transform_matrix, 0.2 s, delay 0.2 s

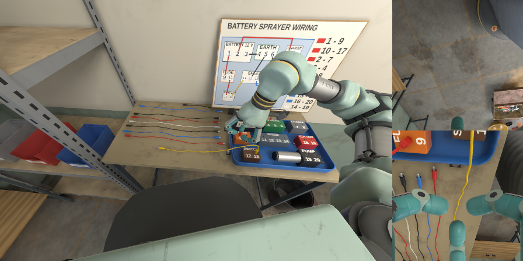R 368 -221 148, 5 15 -99, -76 65 6, 22, tips 0 -19 133, 16 9 133, -17 9 132. L 220 383 326, 0 0 -100, 0 -100 0, 142, tips 0 82 147, 71 -41 147, -71 -41 147. Base. Head -10 50. Camera 100 -13 531, 63 -11 -77, -17 -99 0
right matrix: -0.649 -0.759 0.054 0.368 -0.746 0.648 0.155 -0.221 -0.152 0.060 -0.987 0.148; gripper: 0.022; thumb: 0.000 -0.019 0.133; index: 0.016 0.009 0.133; middle: -0.017 0.009 0.132
left matrix: 1.000 0.000 -0.002 0.220 0.000 -1.000 0.001 0.383 -0.002 -0.001 -1.000 0.326; gripper: 0.142; thumb: 0.000 0.082 0.147; index: 0.071 -0.041 0.147; middle: -0.071 -0.041 0.147
base: 0.000 0.000 0.000
head: -0.173 0.874

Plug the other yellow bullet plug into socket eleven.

right matrix: 0.035 -0.995 0.096 0.395 -0.956 -0.005 0.295 -0.123 -0.293 -0.102 -0.951 0.120; thumb: 0.000 -0.020 0.133
left matrix: 1.000 0.000 -0.003 0.220 0.000 -1.000 0.000 0.383 -0.003 0.000 -1.000 0.326
